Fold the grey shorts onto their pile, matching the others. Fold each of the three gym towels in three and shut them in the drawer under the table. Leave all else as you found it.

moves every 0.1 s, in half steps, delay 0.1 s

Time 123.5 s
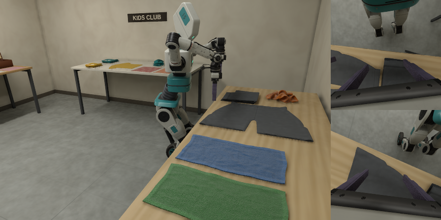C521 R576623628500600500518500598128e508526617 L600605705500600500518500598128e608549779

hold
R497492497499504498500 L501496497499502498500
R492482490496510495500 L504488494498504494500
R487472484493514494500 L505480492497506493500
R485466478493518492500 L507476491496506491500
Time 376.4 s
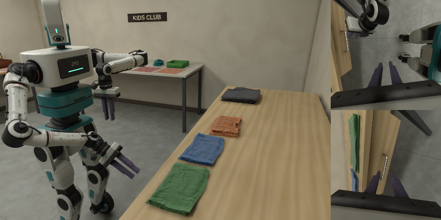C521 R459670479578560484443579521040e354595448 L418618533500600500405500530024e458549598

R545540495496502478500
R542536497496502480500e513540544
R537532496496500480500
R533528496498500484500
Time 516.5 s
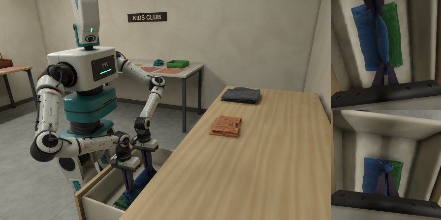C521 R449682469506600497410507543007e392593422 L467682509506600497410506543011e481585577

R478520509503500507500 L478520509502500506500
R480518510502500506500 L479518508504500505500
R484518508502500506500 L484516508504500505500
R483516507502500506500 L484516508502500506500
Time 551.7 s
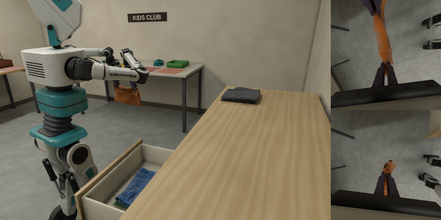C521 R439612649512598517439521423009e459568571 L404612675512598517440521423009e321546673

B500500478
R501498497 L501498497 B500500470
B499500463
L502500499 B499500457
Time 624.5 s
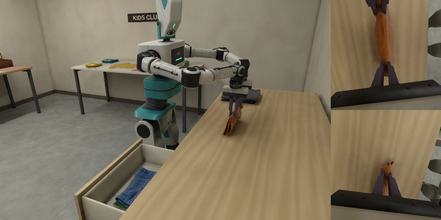C521 R587626554500600500409500541015e523559515 L606626594500600501409499541013e595555668

R485464506498500494500 L483466507497498493500
R484466504496500495500 L485468506497500493500
R487470505496498495500 L486468503497500493500
R486474503498498494500 L486472503498500494500
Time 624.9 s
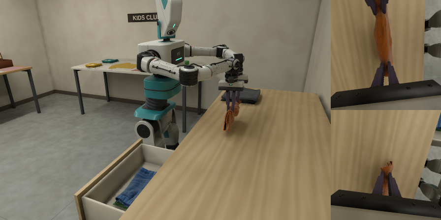C521 R584619555505600497409506541015e521556512 L603619595505600498408506540012e596552672

R488476502499500496500 L488476502498500494500
R488478502499500496500 L488478502498500494500
R490480502499500496500 L490482502499498496500
R492484501499500496500 L492484501499498496500
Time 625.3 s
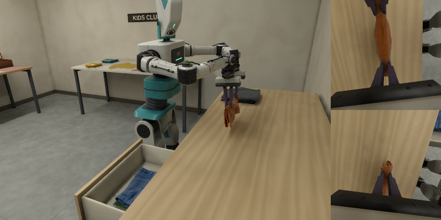C521 R581614556509600496409510541015e519554510 L600614596509600497409509539012e596549673

R494490500 L496490500
hold
R500500500 L500500500
hold
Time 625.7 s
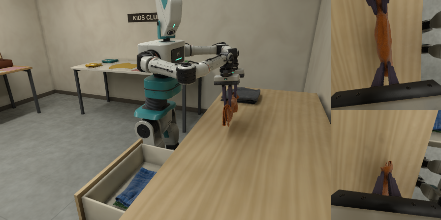C521 R581613556509599496409510541015e518554509 L600613596510599496409510539012e596549673

hold
hold
hold
hold
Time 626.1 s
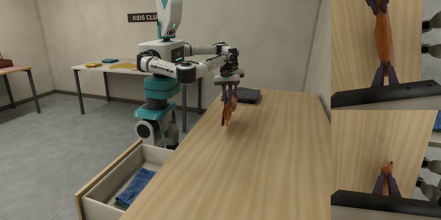C521 R581613556509599496409510541015e518554509 L600613596510599496409510539012e596549673

hold
hold
hold
hold
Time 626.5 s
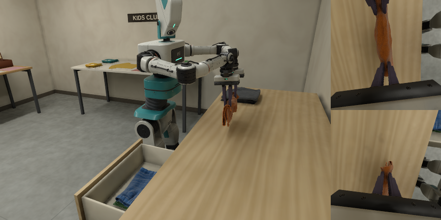C521 R581613556509599496409510540015e518554509 L600613596510599496409510539012e596549673

hold
hold
hold
hold
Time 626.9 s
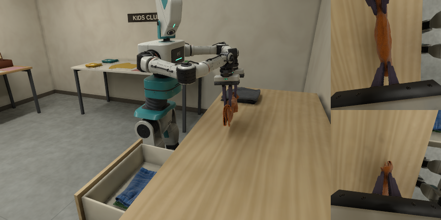C521 R581613556509599496409510540015e518554509 L600613596510599496409510539012e596549673

hold
hold
hold
hold
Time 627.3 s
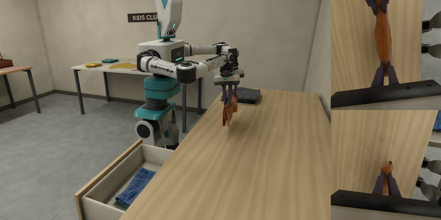C521 R581613556509599496409510540015e518554509 L600613596510599496409510539012e596549673

hold
hold
hold
hold
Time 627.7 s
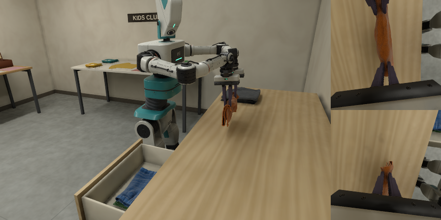C521 R581613556509599496409510540015e518554509 L600613596510599496409510539012e596549673

B495500500
B483500500
B471500500
B470500500
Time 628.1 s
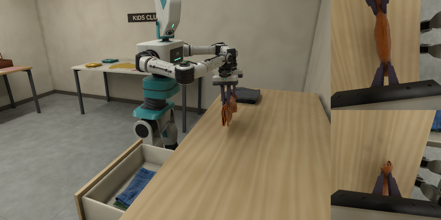C521 R575613558509600496409510541015e513554512 L594613598509600497409510539012e590549676

B480500500
B493500502
B498500508
B495500516
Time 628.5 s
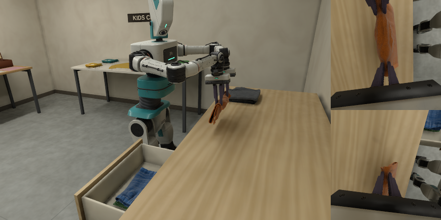C521 R571613562509599496409510540015e508554515 L589613602510599497408510538012e585549680

B490500523
R498498505 L497498503 B486500531
R501500502 B482499539
B479499546
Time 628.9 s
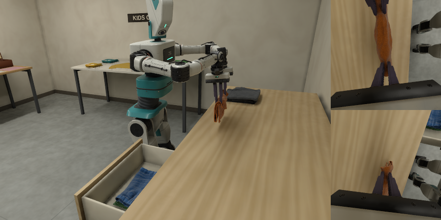C521 R571613572510599496406510533014e512554519 L587613613510599497406511532012e578549688

R498498501500500500504 B476499552
R499498503 L499498503 B473499557
B471498563
R500500500499498498500 B469498568
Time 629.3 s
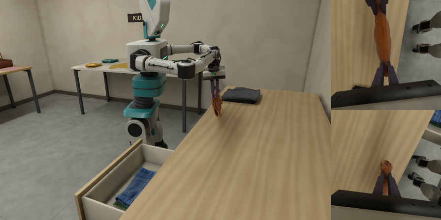C521 R569613596510600498402510515013e522554535 L577613640511599499401511513012e552549713

R500500500499498498504 B467498573
B465498576
B464497579
L500498500500498500500 B463497580
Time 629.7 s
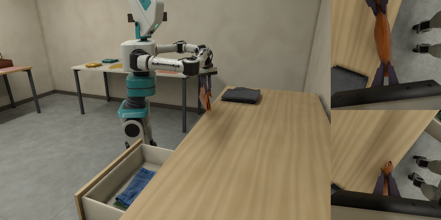C521 R561613625511599500401511491012e529554554 L558613669511599501401511490012e517549735

B463497582
B463497583
B463497583
B463497582
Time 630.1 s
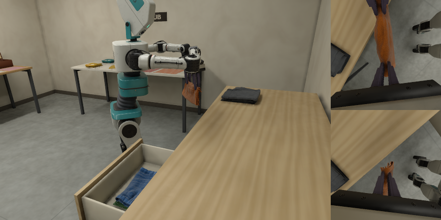C521 R547613649510599503405511470012e531554570 L534613691510599503406511468012e485549746

B463497580
B464498577
B466498574
B468498571
